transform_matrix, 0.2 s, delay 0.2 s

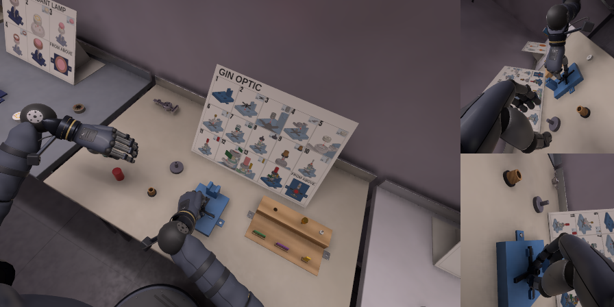R 448 70 916, 43 -31 -85, 65 76 4, 6, tips 16 32 125, 16 62 125, 7 45 63, -11 43 56, -22 42 51. L 412 330 1030, 37 -32 -87, -21 89 -41, 50, tips 15 -14 124, 21 -79 125, 4 -79 125, -12 -80 122, -28 -82 110. Camera 216 -89 1647, 53 22 -82, 53 -84 12
right matrix: -0.630 0.648 0.427 0.448 0.569 0.760 -0.315 0.070 -0.529 0.045 -0.848 0.916; gripper: 0.006; thumb: 0.016 0.032 0.125; index: 0.016 0.062 0.125; middle: 0.007 0.045 0.063; ring: -0.011 0.043 0.056; little: -0.022 0.042 0.051
left matrix: -0.907 -0.208 0.366 0.412 -0.331 0.888 -0.318 0.330 -0.259 -0.409 -0.875 1.030; gripper: 0.050; thumb: 0.015 -0.014 0.124; index: 0.021 -0.079 0.125; middle: 0.004 -0.079 0.125; ring: -0.012 -0.080 0.122; little: -0.028 -0.082 0.110

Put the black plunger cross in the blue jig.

right matrix: -0.630 0.649 0.428 0.448 0.569 0.760 -0.314 0.070 -0.528 0.046 -0.848 0.916; gripper: 0.013; thumb: 0.015 0.025 0.125; index: 0.016 0.069 0.125; middle: 0.007 0.044 0.064; ring: -0.010 0.043 0.056; little: -0.021 0.041 0.052
left matrix: -0.907 -0.208 0.366 0.412 -0.331 0.888 -0.317 0.330 -0.259 -0.409 -0.875 1.030; index: 0.021 -0.080 0.126; ring: -0.012 -0.081 0.122
